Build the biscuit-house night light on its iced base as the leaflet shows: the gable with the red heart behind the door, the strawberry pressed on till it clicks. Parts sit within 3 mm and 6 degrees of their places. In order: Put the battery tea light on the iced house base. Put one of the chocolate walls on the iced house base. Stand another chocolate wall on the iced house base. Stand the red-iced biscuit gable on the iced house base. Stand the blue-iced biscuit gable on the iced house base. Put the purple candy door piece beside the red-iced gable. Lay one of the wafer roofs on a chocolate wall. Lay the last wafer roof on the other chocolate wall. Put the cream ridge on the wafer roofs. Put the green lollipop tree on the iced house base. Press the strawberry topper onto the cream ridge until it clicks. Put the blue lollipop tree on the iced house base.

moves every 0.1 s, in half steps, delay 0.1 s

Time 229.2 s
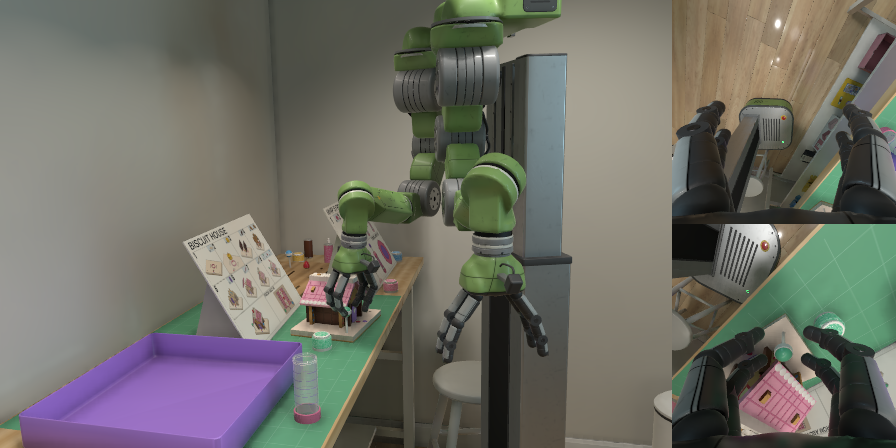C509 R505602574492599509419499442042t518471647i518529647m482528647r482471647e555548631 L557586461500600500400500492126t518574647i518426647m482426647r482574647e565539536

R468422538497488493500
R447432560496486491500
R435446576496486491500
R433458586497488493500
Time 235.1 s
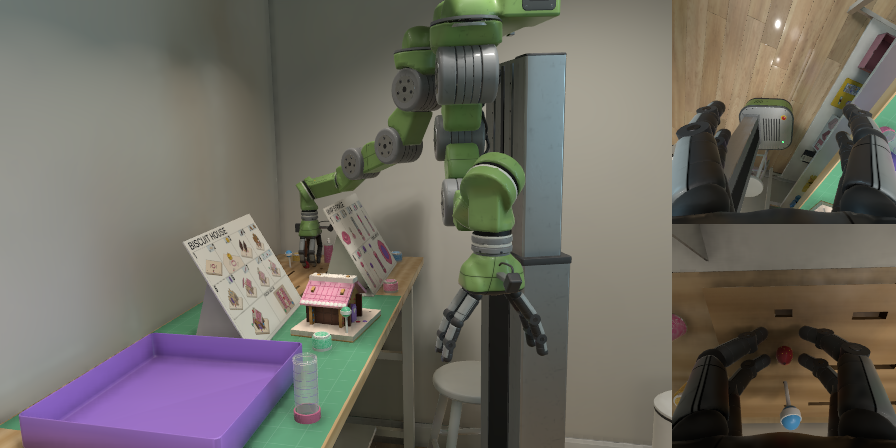C509 R475614742500600500474500403034t518475647i518525646m482525646r482475647e520527684 L557586461500600500400500492126t518574647i518426647m482426647r482574647e565539536

Rm500493502r500508501
hold
Rm500492501r500509501
Rm500489499r500510499
Rm500489498r500510499
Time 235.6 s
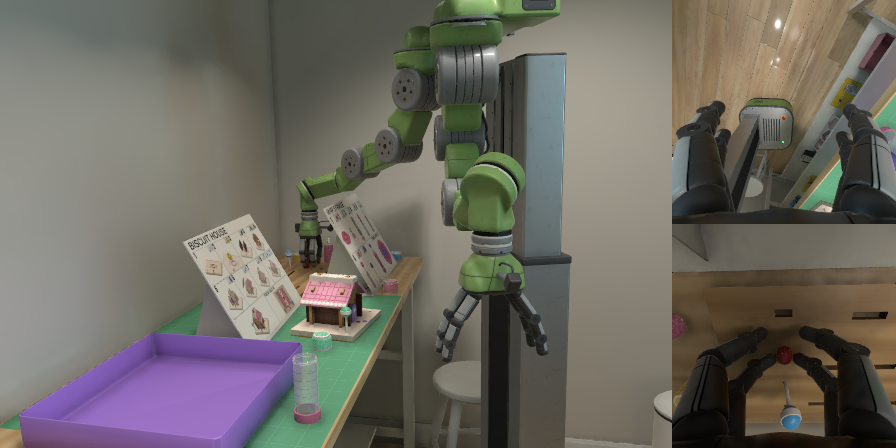C509 R475614742500600500474500403034t518475647i518525646m482518648r482483648e520527684 L557586461500600500400500492126t518574647i518426647m482426647r482574647e565539536

Rm500488498r500510498
Rm500487497r500513497
hold
Rr500513496
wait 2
R501488497
R500472496
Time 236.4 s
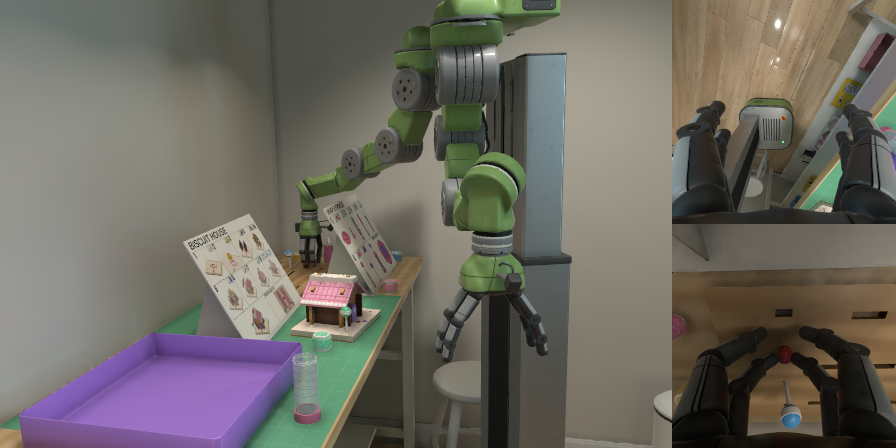C509 R475614742500600501474500403034t518475647i518525646m482515649r482486649e520527684 L557586461500600500400500492126t518574647i518426647m482426647r482574647e565539536

R497448484501502497500
R496432465500502496500
R492428440499502494500
R487432420501502493500
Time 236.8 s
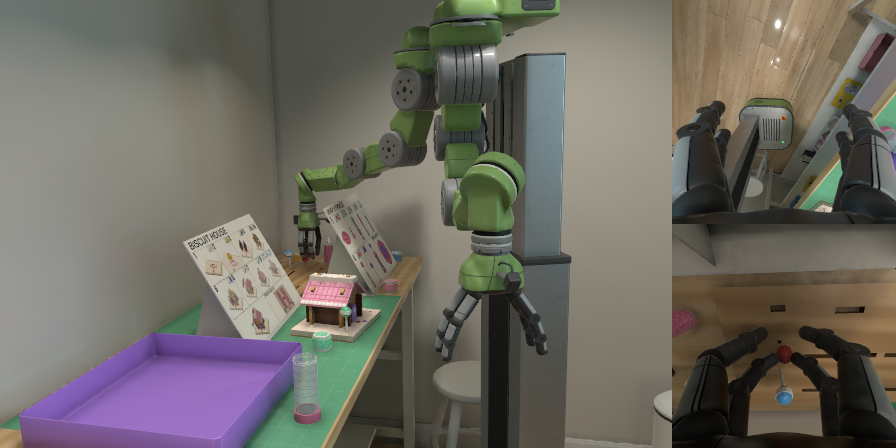C509 R475605739501600501473501404034t518475647i518525646m482515650r482486649e521526679 L557586461500600500400500491126t518574647i518426647m482426647r482574647e565539536

R486440408501502493500
R484448402499502494500
R482454399499502494500
R484458398501502493500
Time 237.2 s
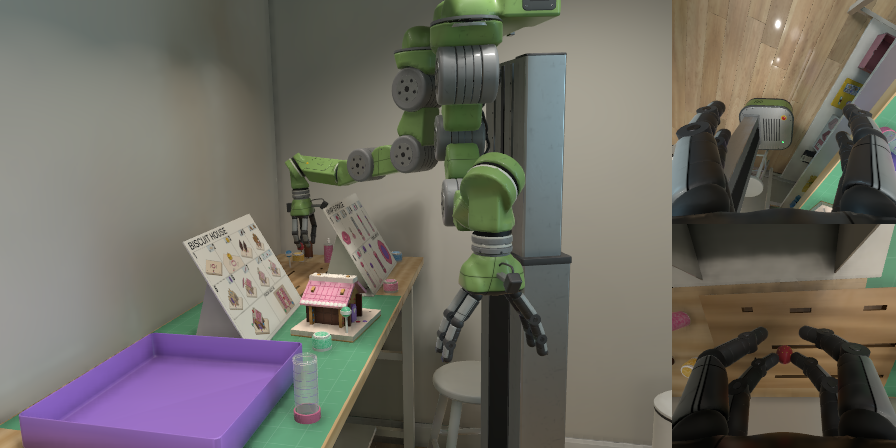C509 R471592721505600503472504404034t518475647i518525646m482515650r482486649e524527666 L557586461500600500400500492126t518574647i518426647m482426647r482574647e565539536

R486462397501504493500
R487466394503504492500e509488450
R488472392504502494500
R490478391504502494500
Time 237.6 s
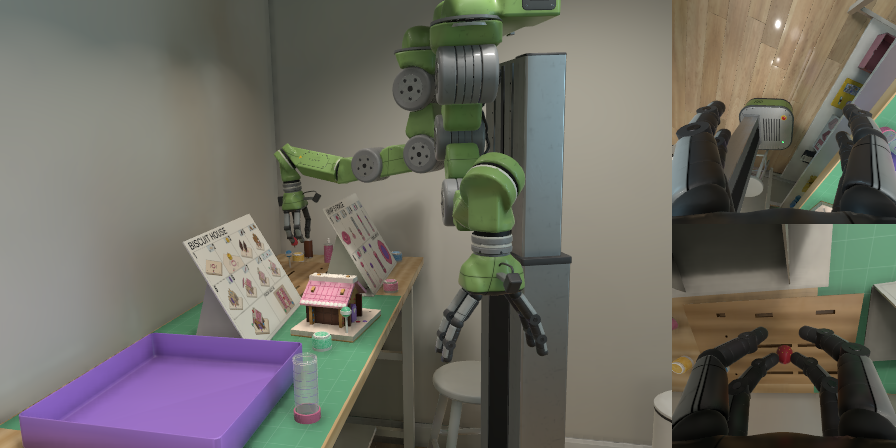C509 R468584699510599505470508405034t518475647i518525646m482515650r482486649e527526654 L557586461500600500400500492126t518574647i518426647m482426647r482574647e565539536

R494486389507504495500
R495488389507504497500
R500492389507502497500
R503496390508502499500
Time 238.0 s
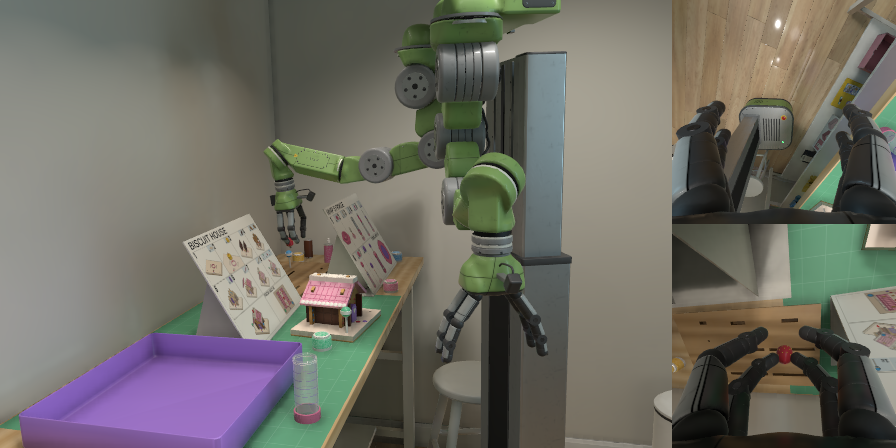C509 R466580676512599511468514406034t518475647i518525646m482515650r482486649e531526644 L557586461500600500400500491126t518574647i518426647m482426647r482574647e565539536

R507498390509502500500
R515498389507502501500
R525496391503502503500
R535494395500502504500e537518480
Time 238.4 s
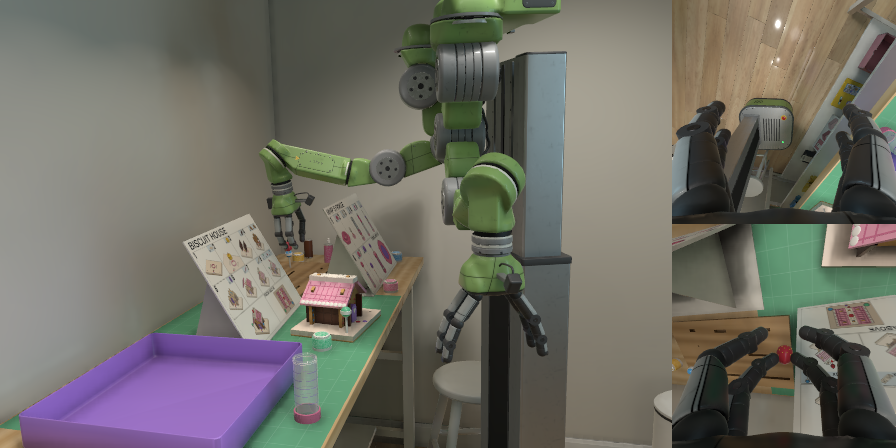C509 R467579653512598518467521408034t518475647i518525646m482515650r482486649e536527636 L557586461500600500400500492126t518574647i518426647m482426647r482574647e565539536

R547492401496502506500e544518485
R554490407493502505500e549510492
R562488412490502507500
R567490414487502506500
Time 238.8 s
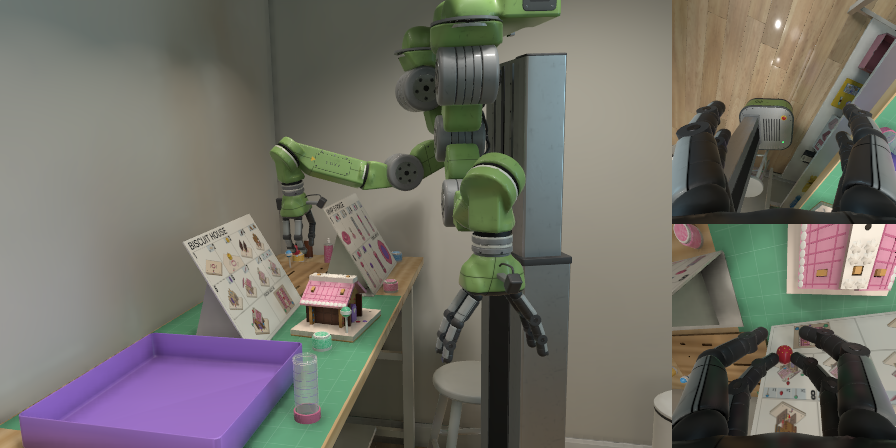C509 R476578631508598517465519408034t518475647i518525646m482515650r482486649e546530632 L557586461500600500400500492126t518574647i518426647m482426647r482574647e565540536

R571492417487502506500
R570496420487502506500
R566504426486502504500
R559510435486502504500e535516520
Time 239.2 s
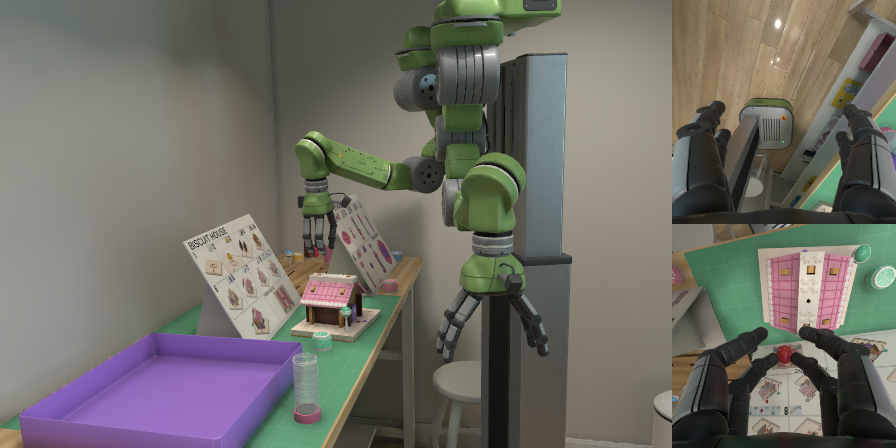C509 R490576613502600509463509408034t518475647i518525646m482515650r482486649e558533634 L557586461500600500400500492126t518574647i518426647m482426647r482574647e565540536

R543514453490502502500
R527514473494502501500
R512508488496500500500
hold
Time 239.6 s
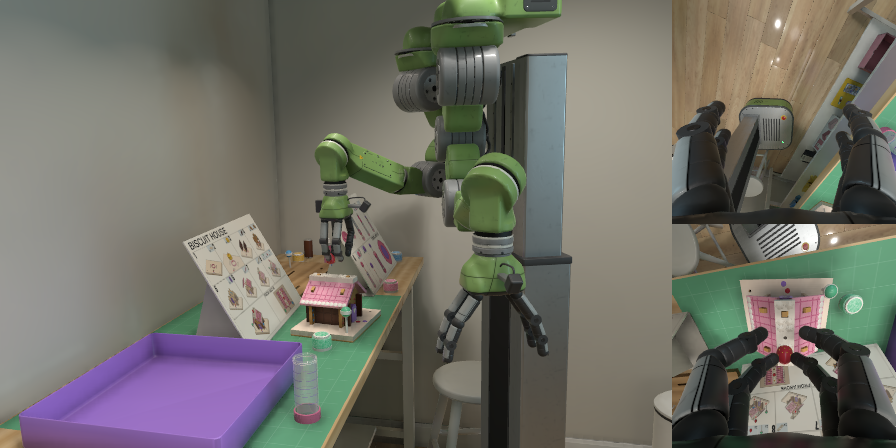C509 R499578602500600503462503408034t518475647i518525646m482515650r482486649e563537638 L557586461500600500400500491126t518574647i518426647m482426647r482574647e565540536

R500500500497500499500
hold
hold
hold
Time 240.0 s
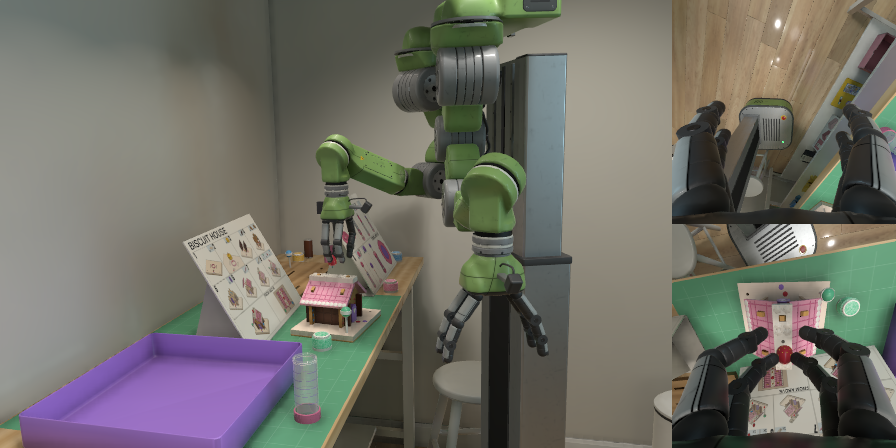C509 R500579602500600501462501408034t518475647i518525646m482515650r482486649e563537638 L557586461500600500400500492126t518574647i518426647m482426647r482574647e565540536

hold
R499500503
R500502504
hold
R501500502
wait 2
R501508502
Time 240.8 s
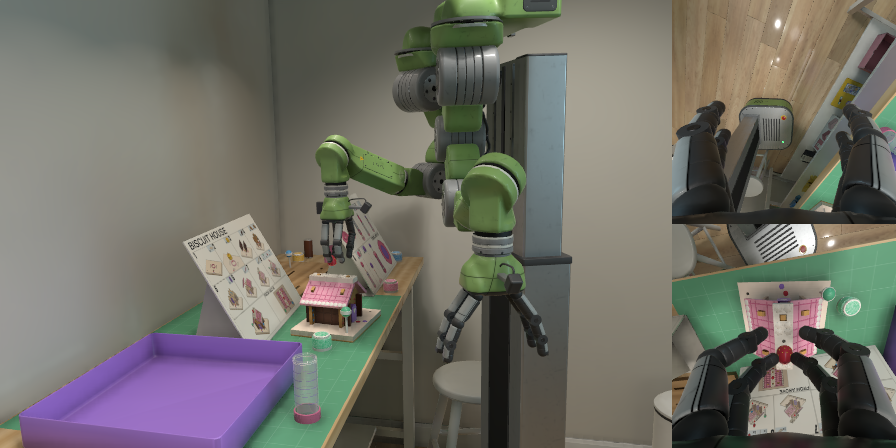C509 R499579602500600501462501408034t518475647i518525646m482515650r482486649e564537638 L557586461500600500400500492126t518574647i518426647m482426647r482574647e565540536

R503514501
R503518503
R503516503
R501510502
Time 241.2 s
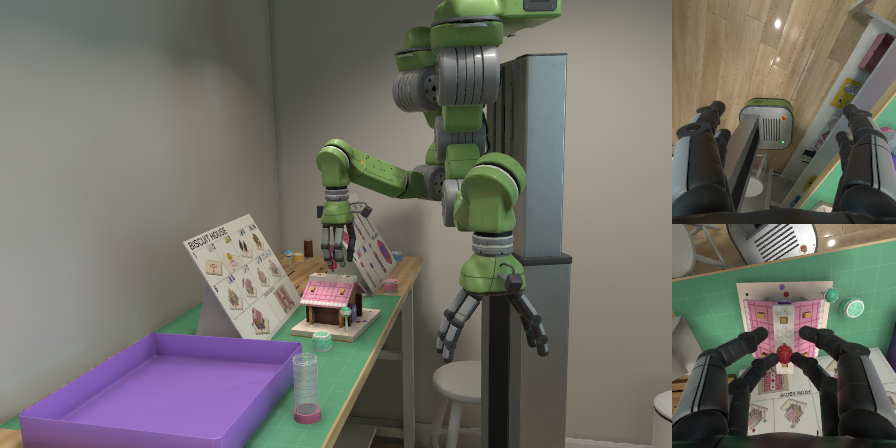C509 R500582602500600501462501408034t518475647i518525646m482515650r482486649e564539638 L557586461500600500400500492126t518574647i518426647m482426647r482574647e565540536

hold
hold
R503500501
hold
R503502501
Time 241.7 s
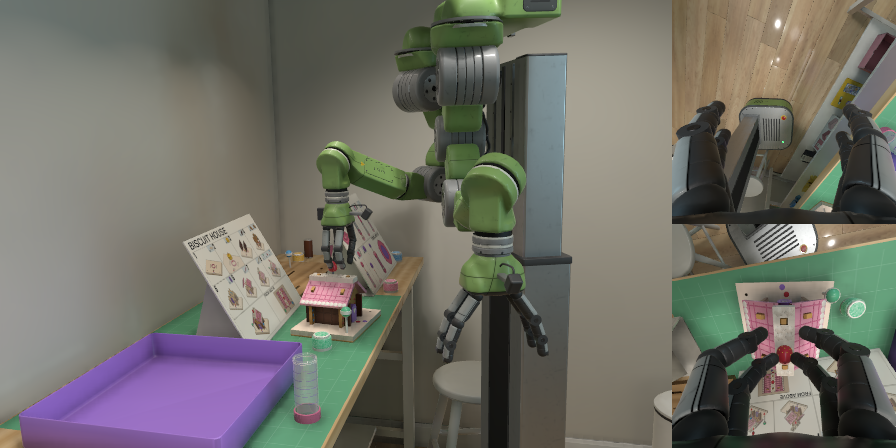C509 R500583602500600501462501408034t518475647i518525646m482515650r482486649e564540638 L557586461500600500400500492126t518574647i518426647m482426647r482574647e565540536

R501504502
R501506502
R501508502
R501508502
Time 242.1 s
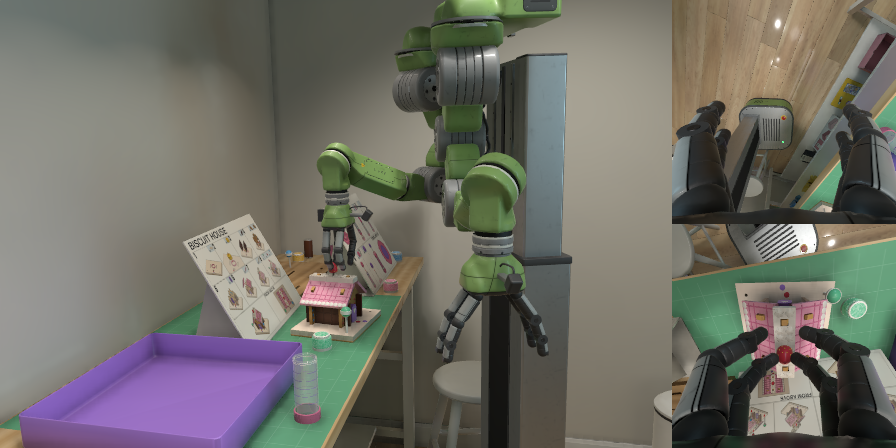C509 R500584602500600501462501408034t518475647i518525646m482515650r482486649e565540638 L557586461500600500400500492126t518574647i518426647m482426647r482574647e565540536

R501506502
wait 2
R500500500
hold
R503502501
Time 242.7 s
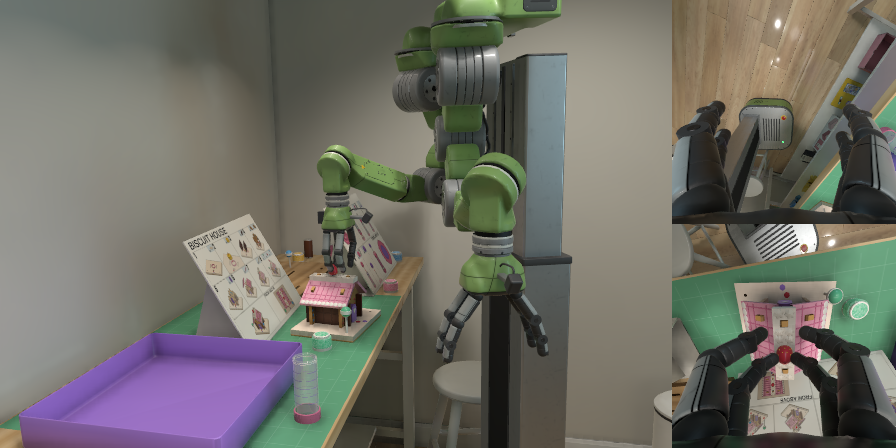C509 R500585602500600501462501408034t518475647i518525646m482515650r482486649e565541639 L557586461500600500400500492126t518574647i518426647m482426647r482574647e565540536

R503506501
R501512502
R500516500
R501522502
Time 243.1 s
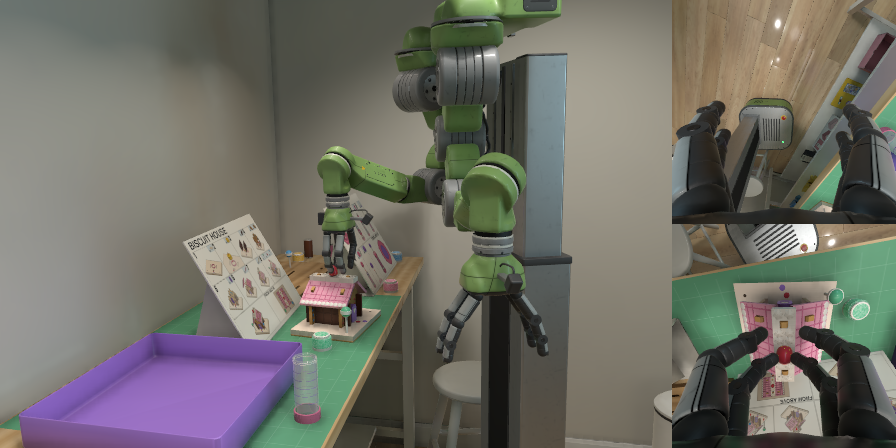C509 R500586602500600501462501408034t518475647i518525646m482515649r482486649e565542639 L557586461500600500400500492126t518574647i518426647m482426647r482574647e565540536

R503526501
R501530502
R502528504r500512497
hold
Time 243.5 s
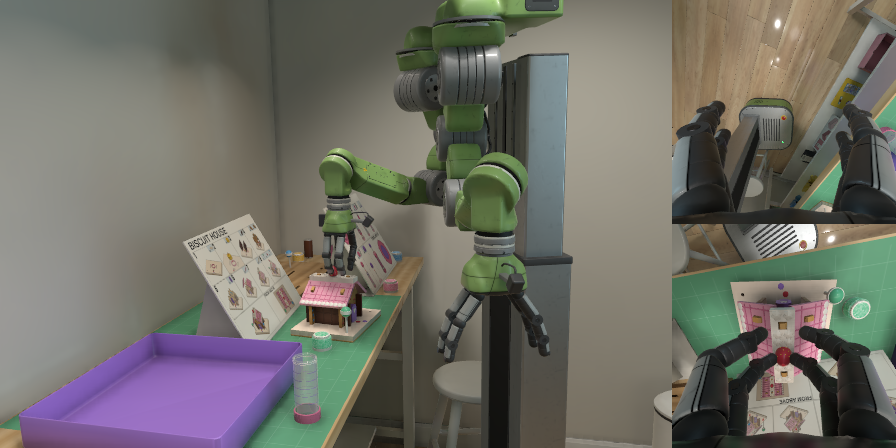C509 R500587602498600501461501408034t518475647i518525646m482513648r482484648e565543639 L558586461500600500400500492126t518574647i518426647m482426647r482574647e565540536

R502520504
R502514504
R502506504
R502498504
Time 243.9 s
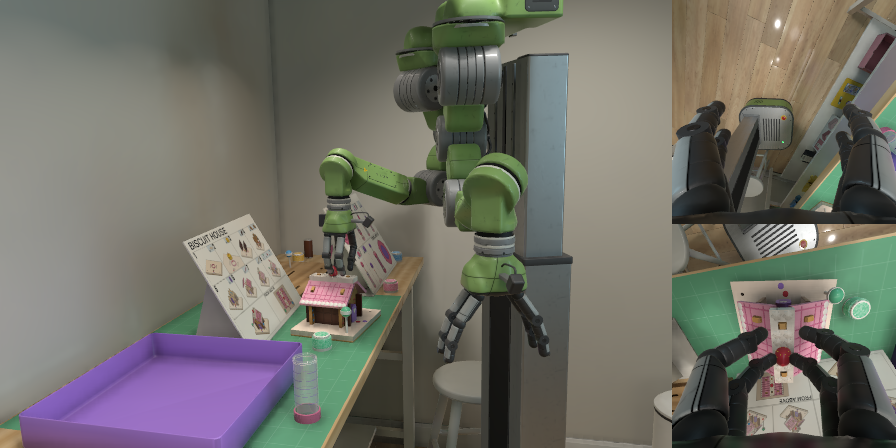C509 R500587602498600502462501408034t518475647i518525646m482513648r482484649e565543639 L558586461500600500400500491126t518574647i518426647m482426647r482574647e565540536

R502492504
R502490504499500498500m500488496r500512497
R501492502
hold
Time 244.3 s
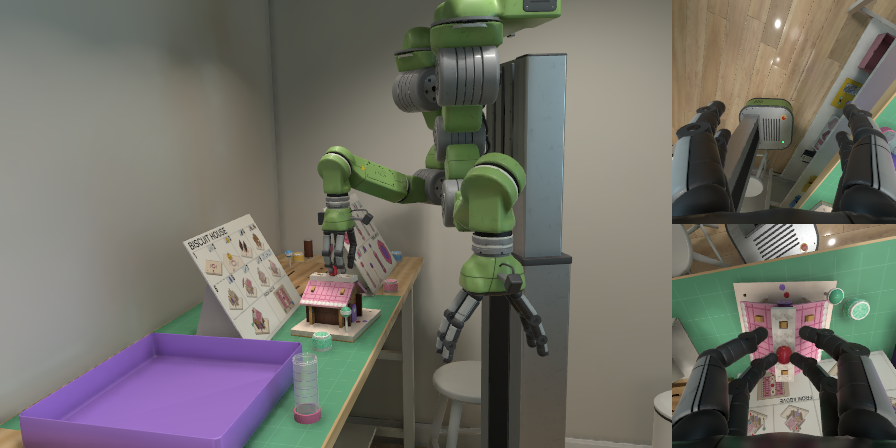C509 R500585602500600501462501408034t518475647i518525646m482514649r482485650e565542639 L557586461500600500400500491126t518574647i518426647m482426647r482574647e565540536

hold
hold
R501504502
R501506502
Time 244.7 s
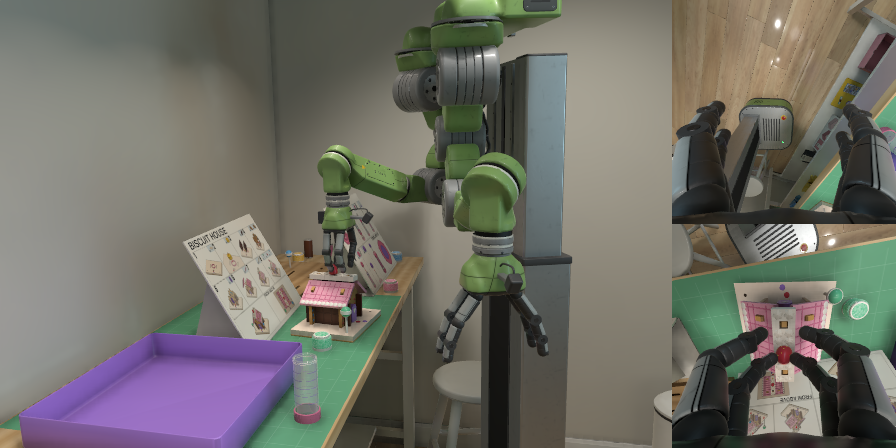C509 R500585602500600501462501408034t518475647i518525646m482514649r482485650e565541639 L557586461500600500400500492126t518574647i518426647m482426647r482574647e565540536

R500504500
hold
hold
hold
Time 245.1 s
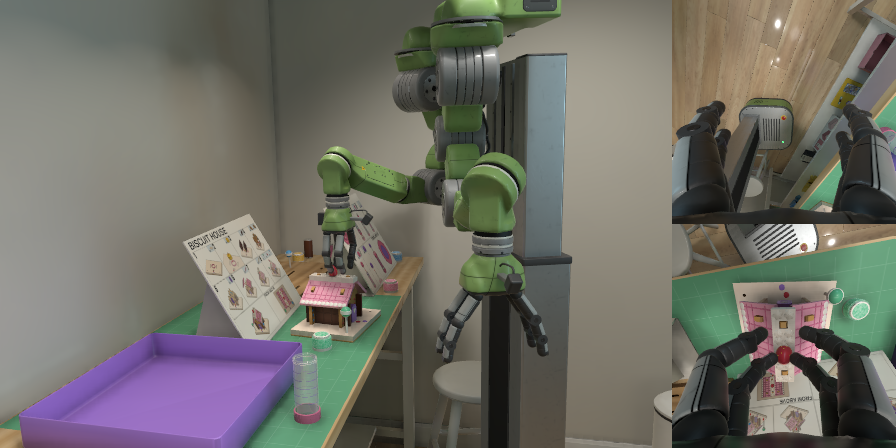C509 R500586602500600501462501408034t518475647i518525646m482514649r482485650e565542639 L557586461500600500400500492126t518574647i518426647m482426647r482574647e565540536

Rm500494498r500506498
Rm500499500r500501500
Rt500499500i500501500m500501500r500499500
Rt500498500i500502500m500501500r500498500
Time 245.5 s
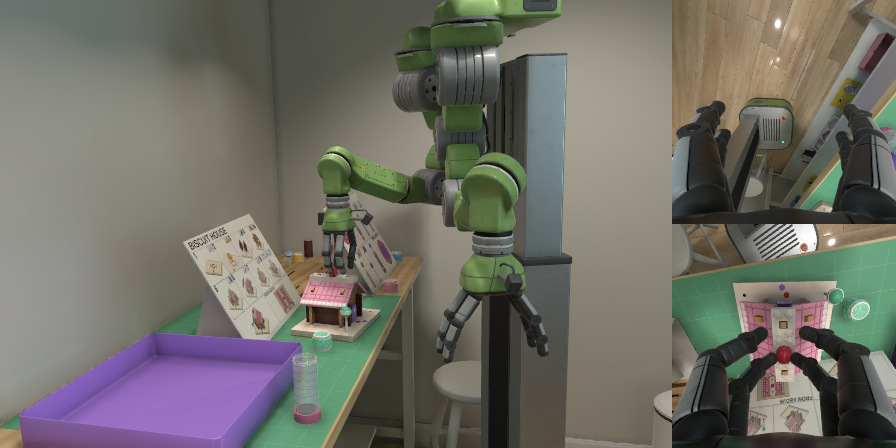C509 R500586602500600501462501408034t518475647i518525646m482515650r482484650e565542639 L557586461500600500400500492126t518574647i518426647m482426647r482574647e565540536

Rt500497500i500503500m500502499r500498499
Rt500496500i500504500m500503499r500497499
Rt500493500i500507500m500509498r500492498
R501500502t500496500i500505500m500512498r500489498
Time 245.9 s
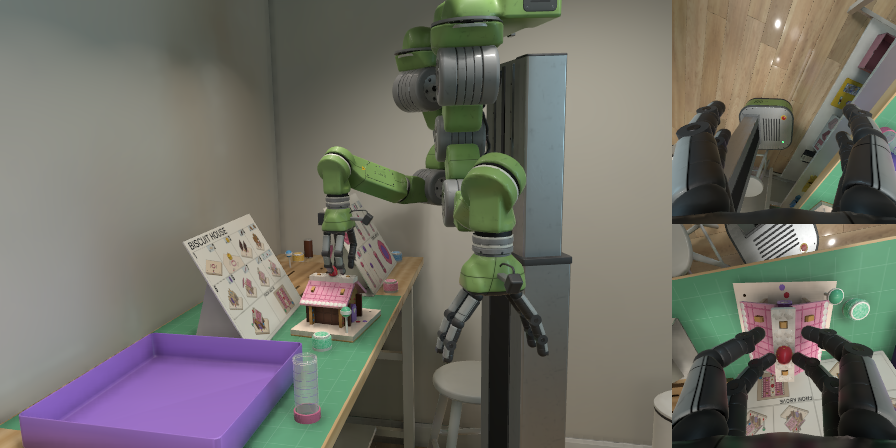C509 R500586602500600501462501408041t518471647i518528646m482518649r482481649e565542639 L557586461500600500400500492126t518574647i518426647m482426647r482574647e565540536

Rt500499500i500502500r500490498
Rt500503500i500498500r500495499
Rt500504500i500497500
Ri500497500
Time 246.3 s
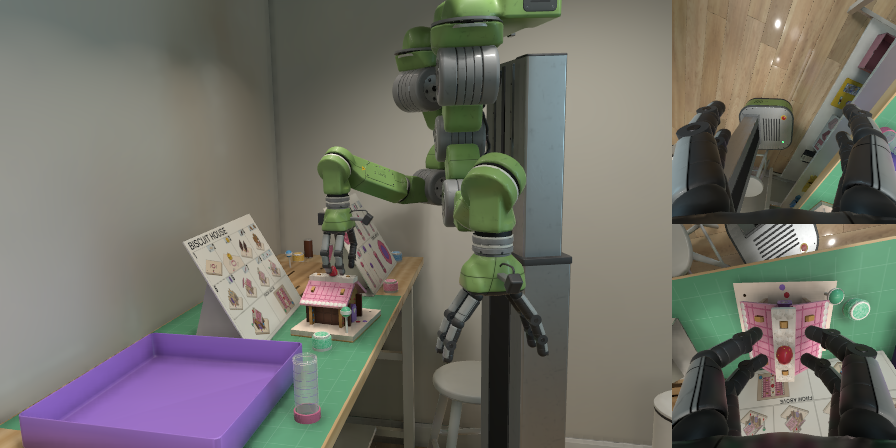C509 R500586602500600501462501408045t518470647i518531647m482528647r482472647e565542639 L557586461500600500400500492126t518574647i518426647m482426647r482574647e565540536

R501494502m500499500
R501482502m500499500
R499466503503500501500i500499500
R496452506508500503500
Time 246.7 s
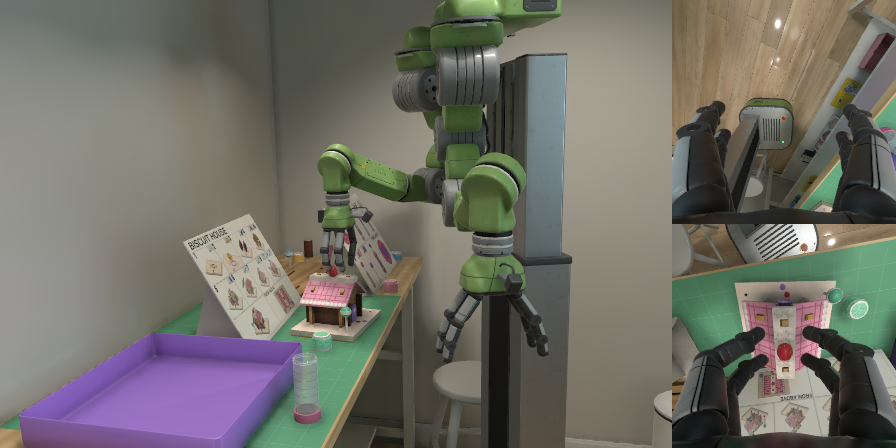C509 R500583603500600502462501408041t518472647i518529647m482528647r482472647e565541639 L557586461500600500400500492126t518574647i518426647m482426647r482574647e565540536

R482454523516498506500
R459470551524498509500
R442488573526498509500
R436502584523498508500
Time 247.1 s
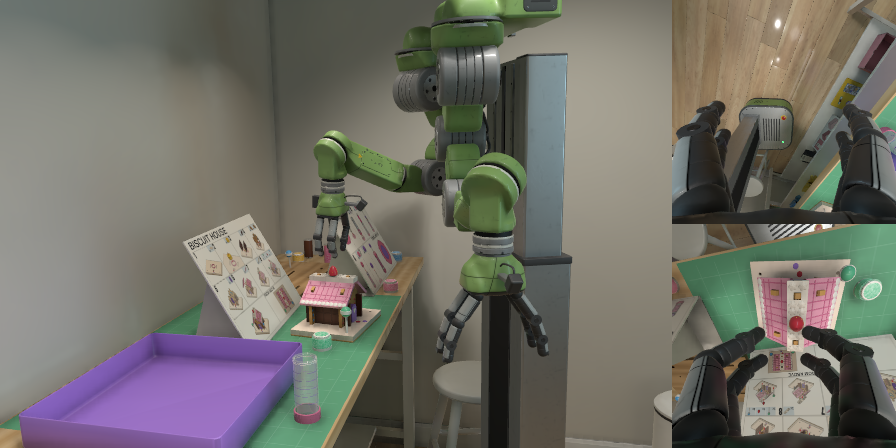C509 R494575610495599514462511408040t518472647i518528646m482528647r482472647e562535637 L558586461500600500400500492126t518574647i518426647m482426647r482574647e565540536

R433508588520500507500
R434510590518500507500
R439510590515498504500
R442508593512498503500e471502493
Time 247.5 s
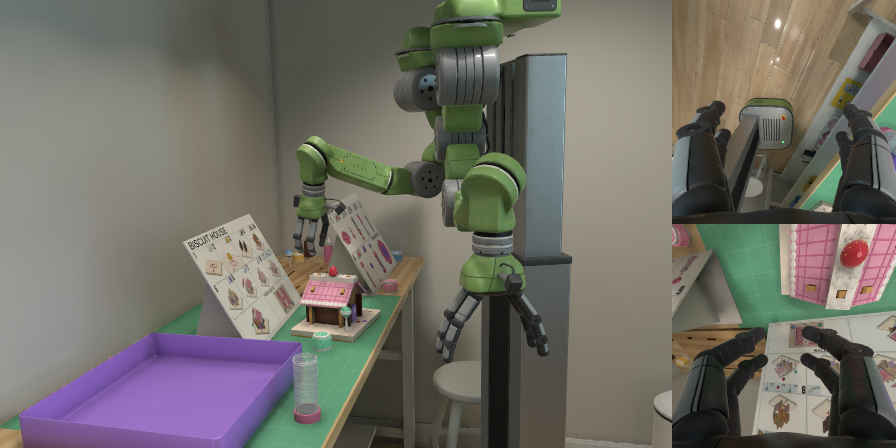C509 R480577629491596527462522410040t518472647i518528646m482528647r482472647e557536634 L557586461500600500400500492126t518574647i518426647m482426647r482574647e565540536

R445506596507498501500
R449504598
R458502603499498498500
R464500607496498495500
